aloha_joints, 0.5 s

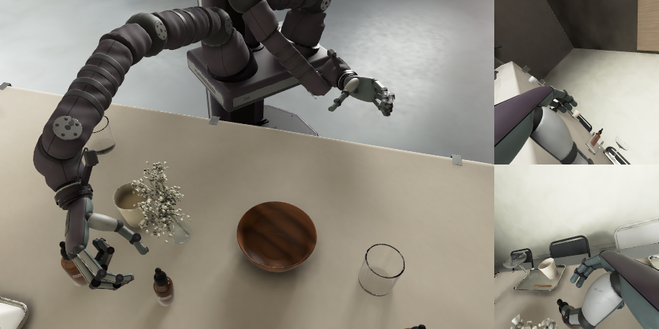R joints 49 45 11 38 34 45 -2, 689 -690 136, 61 54 -57, 66 -75 0, 42, tips 15 15 139, 24 72 140, 6 71 140, -9 32 68, -22 32 61. L joints -81 86 -51 134 38 -83 114, 545 -31 119, 63 -78 2, -73 -59 -35, 114, tips 15 24 137, 21 -109 141, 4 -109 141, -13 -110 136, -28 -111 118. Torso joints 344. Camera 1112 -700 791, -59 35 -73, 51 86 -1
[-1.415, 1.507, -0.892, 2.347, 0.671, -1.455, 1.990, 1.00, 0.015, 0.024, 0.137, 0.021, -0.109, 0.141, 0.004, -0.109, 0.141, -0.013, -0.110, 0.136, -0.028, -0.111, 0.118, 0.849, 0.783, 0.190, 0.657, 0.592, 0.779, -0.031, 0.37, 0.015, 0.015, 0.139, 0.024, 0.072, 0.140, 0.006, 0.071, 0.140, -0.009, 0.032, 0.068, -0.022, 0.032, 0.061, 0.344]

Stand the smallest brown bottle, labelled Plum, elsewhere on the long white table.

[-1.416, 1.507, -0.892, 2.347, 0.671, -1.455, 1.990, 1.00, 0.015, 0.024, 0.137, 0.021, -0.109, 0.141, 0.004, -0.109, 0.141, -0.013, -0.110, 0.136, -0.028, -0.111, 0.118, 0.840, 0.816, 0.221, 0.731, 0.623, 0.713, -0.122, 0.35, 0.015, 0.014, 0.139, 0.024, 0.069, 0.141, 0.006, 0.070, 0.140, -0.009, 0.032, 0.070, -0.022, 0.032, 0.063, 0.344]
